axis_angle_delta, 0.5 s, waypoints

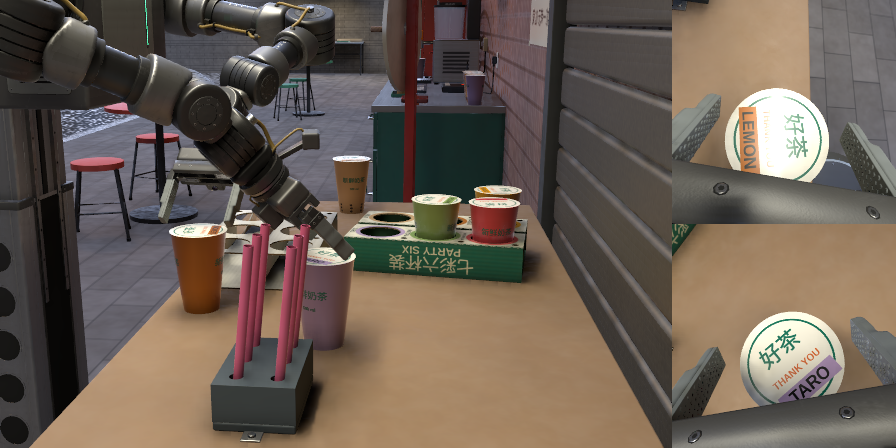R 566 -327 160, 55 40 -73, 58 -81 0, 110. L 329 -220 161, -5 -68 -73, -100 7 0, 104. Base. Camera 790 -1459 469, -18 95 -24, 98 18 0

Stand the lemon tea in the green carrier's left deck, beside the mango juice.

right position: 0.0 0.1 0.0
left position: 0.0 0.0 -0.4; rotation: -0.06 -0.22 0.97 0.1; gripper: 11.0
base: 0.0 0.0 0.0
